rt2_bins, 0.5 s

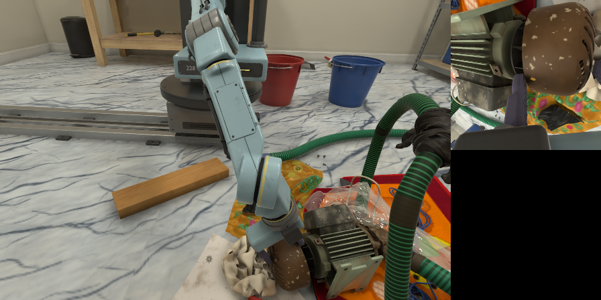R 689 264 126, -8 49 -87, 27 -83 -49, 67. Camera 1016 132 547, -84 -6 -53, -8 100 2

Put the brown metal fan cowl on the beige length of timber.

0 132 116 137 132 131 129 57
